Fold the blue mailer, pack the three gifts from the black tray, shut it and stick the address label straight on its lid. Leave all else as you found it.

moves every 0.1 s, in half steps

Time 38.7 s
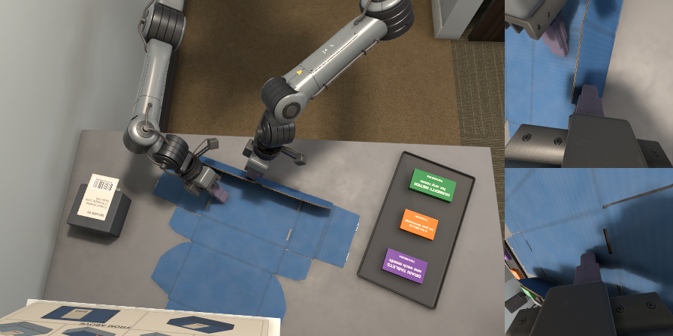C569 R465775332550581469430559540000e432714427 L485762346472595486538524589000e558680407

L569458526516496471540
L591476507518494467540
L591488495521494463540
L553492496514498476540
L517494502504500491537
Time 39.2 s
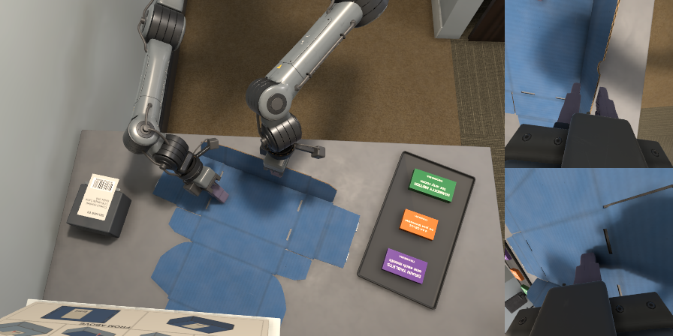C569 R465775332550581470430559540000e433714427 L503755347499600500538501593033e544677411

hold
hold
hold
hold
R504524511 L504530511
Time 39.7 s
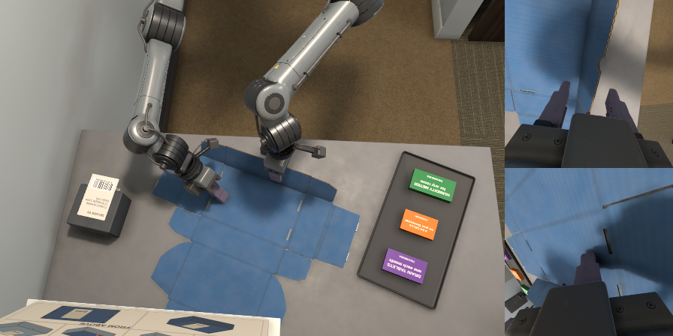C569 R465775332550581470430559540000e432714427 L503756347500600500538500593056e543676411

R503522510 L506554515
R500518504 L506552510
R502516503 L502534499500500500460
L494516481503500501460
L487502468503500501460
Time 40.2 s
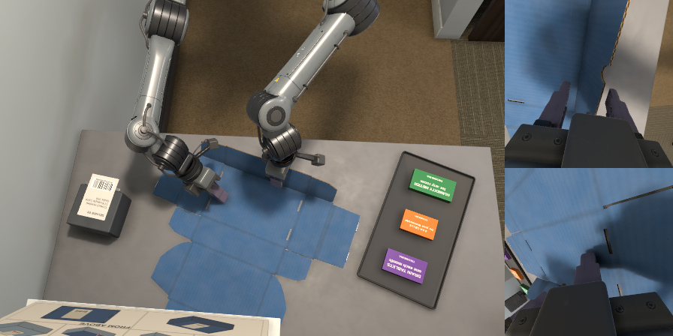C569 R465775332550581471429558540000e436707425 L503765345500600501538499593056e542683410

L487494477498500501500
L495498491
L502502499500500500460
L501502502500500500471
hold
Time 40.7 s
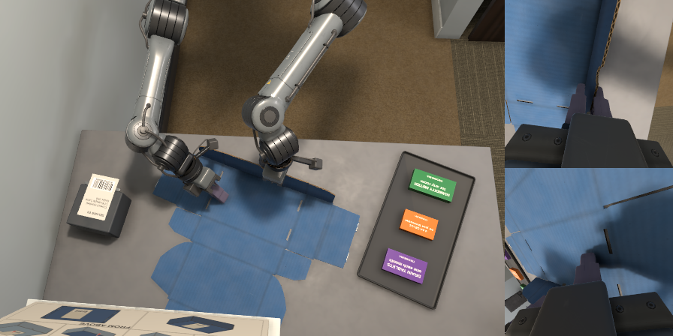C569 R465775332550581471429558540000e436707425 L502764343500600500537500593006e536686412

hold
hold
hold
R490496508e484520504
R481478515e463534511
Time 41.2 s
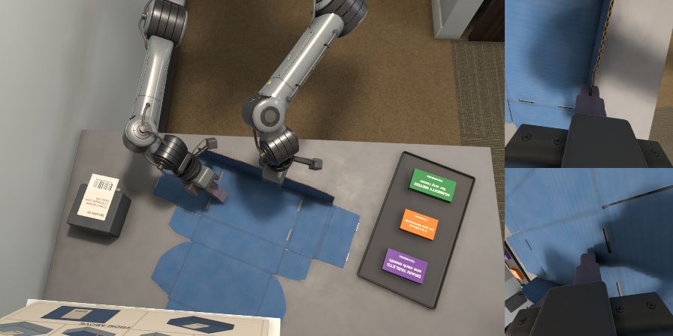C569 R464773333550582471429558541000e435708425 L502764343500600500538501593002e536686412

R476464518
R476456523501498502500 L503506510
R474456535499498503500e437528523 L507506528502502499500e543472490
R475460550498496505500e415520533 L509506545502504499500e571456484
R478468572502494508500e403502540 L511506560502506499500e575454483
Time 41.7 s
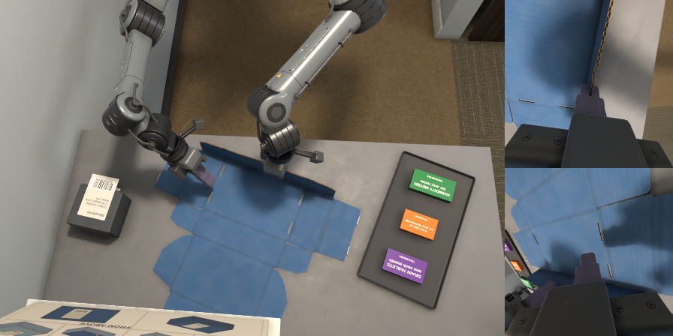C569 R457762342547583472426555539000e418716431 L503764349500600499539501592002e545680410

R476466584502494508500e400486546 L513506568502506499500
R473464592500492509500e401476553 L513504573503506501500
R473462595501490511500e413464553 L513504573504506500500
R473462595503492510500e425458551 L513504568504506500500
R471460592501492511500e432454554 L512504559503506501500
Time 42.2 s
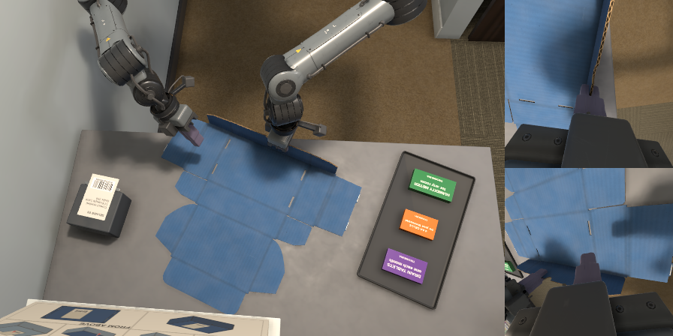C569 R450752367540588475419547535000e393709446 L506764367500600499543500590002e563673408

R482466592500488512500e441450551 L508504548
R506478593500482512500e455448543 L506504536503502501500
R528492592500478512500e469452531 L504504523
R546504587500474512500e481452520 L503504510
R553508578499474510500e494452510
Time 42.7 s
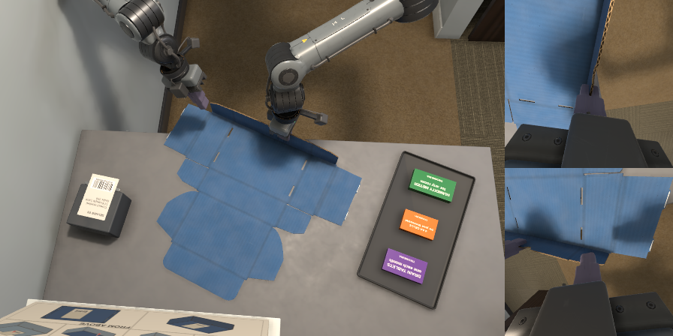C569 R455750392534592481409537518000e382696457 L507764373500600499545501589002e569671408

R548510570499476510500e500452504
R537506555498480508500e504460500
R526504538500486504500e503476498
R517502523499492503500e505484497
R509502511
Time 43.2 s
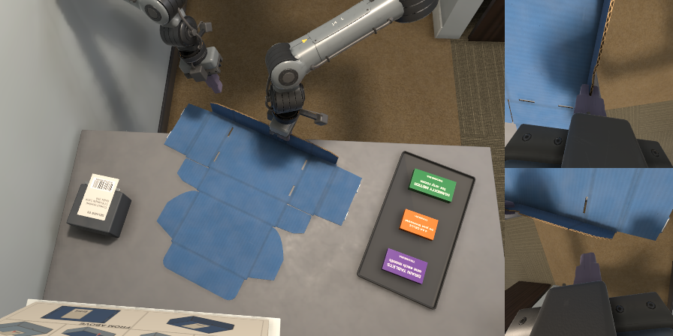C569 R463751404530594484405531505000e382687457 L508764373500600500545500589002e569671408

R504500503
hold
hold
hold
R498532501 L500508500
R498562501 L500512500
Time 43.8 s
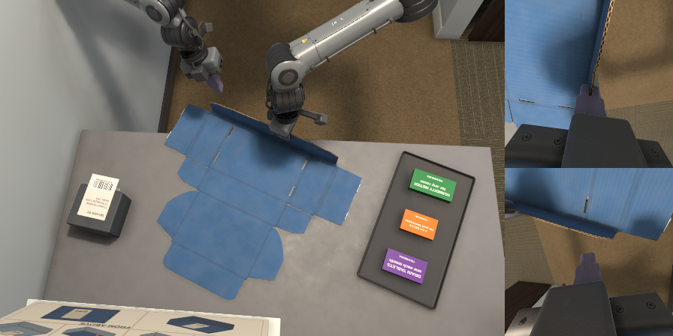C569 R463752404531594484405532505000e382689457 L508764373500600500545500589002e568671408

R497566502 L501516502
R496554500500500500500 L501520502
R497540502
R496526497
R483512473
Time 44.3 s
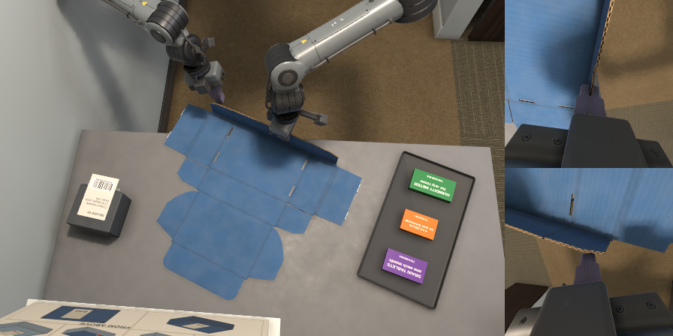C569 R462766403531594484405532505000e382695457 L507764373500600500545500589002e568671408

R471504448
R473500439e512494484
R486500442e517490477
R504498441
R521500443
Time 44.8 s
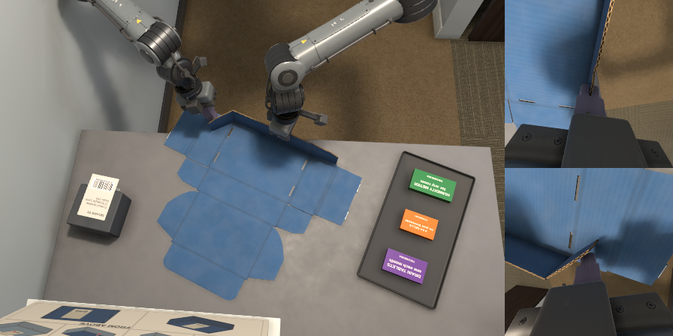C569 R458767387531594485405532505000e386695451 L507764373500600500545500590002e568671408

R535498448
R546500459
R549500473
R544500485
R537500493
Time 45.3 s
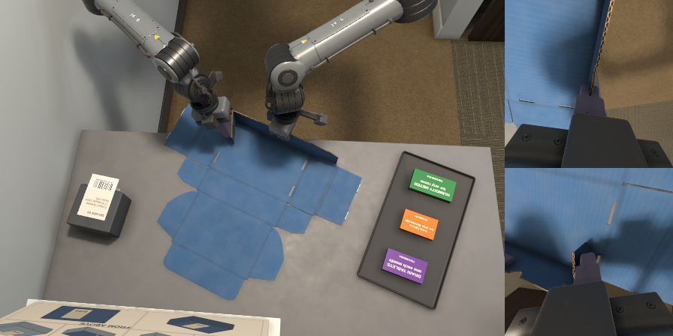C569 R469767377530594485405531505000e398695441 L507764373500600500545500590002e568671408

R531500499
R520500503
R501500502502504499500e500490500
R458494494513528502500e491486505
R418486484522552506500e490486506
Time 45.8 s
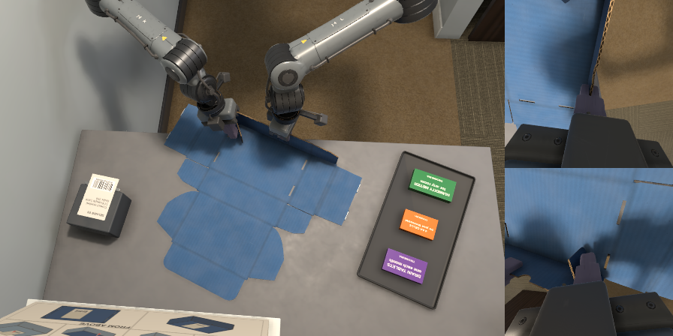C569 R470767376528595486406530515000e400693439 L507764373500600500545500590002e568672408

R400492473522550511500e504472500
R396504466518534515500e521466488
R397514459515518519500e537466480
R404520455512508521500e554468470
R416522460510502522500e562478468
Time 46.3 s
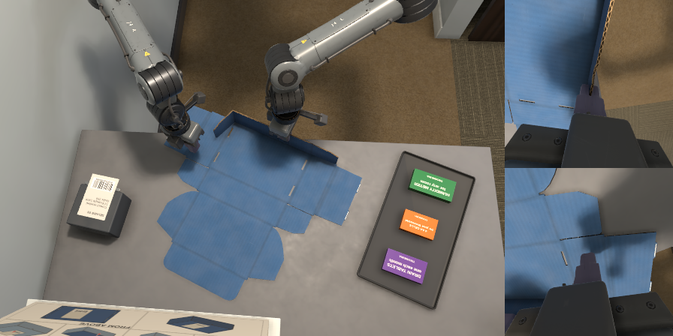C569 R442768366511599495411512545000e407686436 L507764373500600500545500590002e568671408

R429516466508500518500e560484472
R447512474505498513500
R466508484503498510500
R484506495
hold
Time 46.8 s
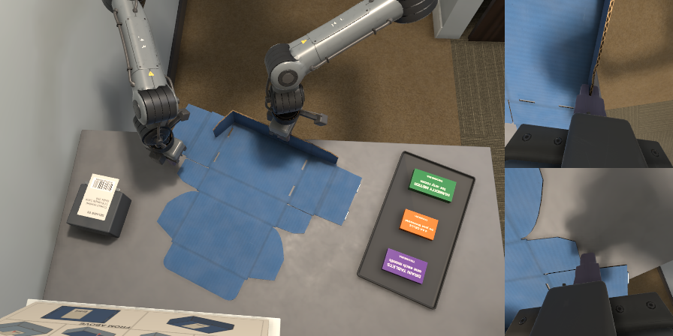C569 R430771359501600500411501545000e417684430 L507764373500600500545500590002e568671408

R499502503
hold
R499504503
R501518502501500502500
R504532500
R506530499
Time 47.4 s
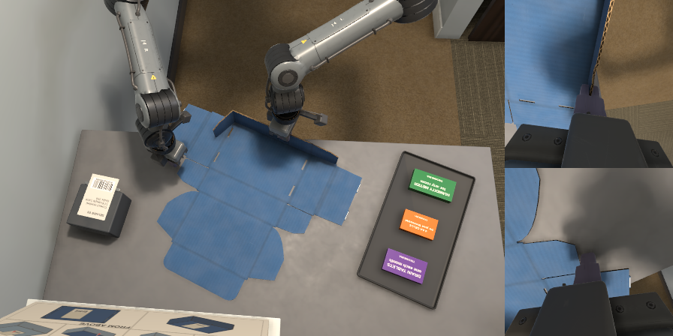C569 R430774359500600500410500545000e419687430 L507764373500600500545500590002e568671408

R506520499
R510510497
R512504498
R516504496
R514502497
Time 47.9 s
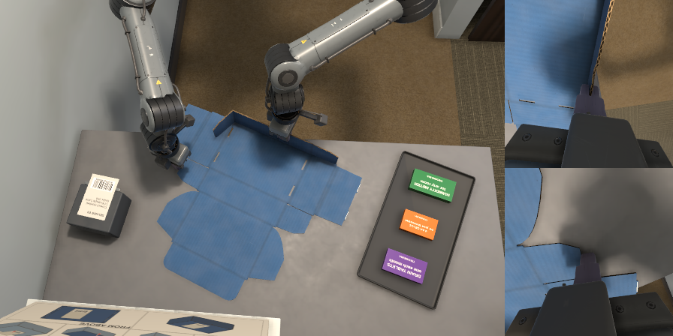C569 R432776358499600500411499545000e421688428 L507764373500600500545500590002e568671408

R514498497
R514490497
R515480498
R518474499
R521470497
